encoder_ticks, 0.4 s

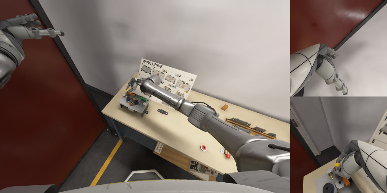R joints 43 14 -49 70 54 -36 44, 711 93 136, -18 67 -72, 97 24 -2, 6, tips 16 34 133, 17 63 135, 7 48 69, -12 46 61. L joints 24 72 12 144 -147 77 -41, 552 291 635, 83 -56 -10, -56 -82 -7, 104, tips 9 10 133, 25 -112 135, 6 -113 135, -11 -113 131. Torso joints 889. Base. Camera 131 -2 781, 62 -3 -78, -5 -100 0
2540,2211,1496,2848,2658,1642,2551,6,16,34,133,17,63,135,7,48,69,-12,46,61,2324,2872,2184,3688,373,2920,1583,104,9,10,133,25,-112,135,6,-113,135,-11,-113,131,889,0,0,2048

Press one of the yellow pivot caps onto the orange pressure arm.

2531,2206,1494,2838,2652,1666,2534,0,19,51,128,20,46,129,7,48,68,-11,46,60,2324,2872,2184,3688,373,2919,1583,104,9,10,133,25,-112,135,6,-113,135,-11,-113,131,889,0,0,2048
